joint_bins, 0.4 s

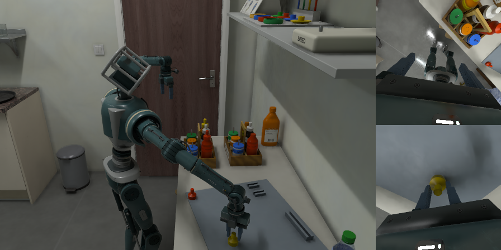R joints 22 98 -66 56 124 -60 -82, 211 -750 52, 0 0 -100, 54 -84 0, 36. L joints 135 36 -96 109 131 -98 74, 334 114 407, 0 0 -100, 0 -100 0, 110. Torso joints 491. Base. Camera -416 -1477 982, 45 80 -41, 87 -50 -1

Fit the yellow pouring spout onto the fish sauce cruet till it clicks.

128 126 127 127 128 129 128 83 128 128 128 128 128 128 128 255 128 128 128 128
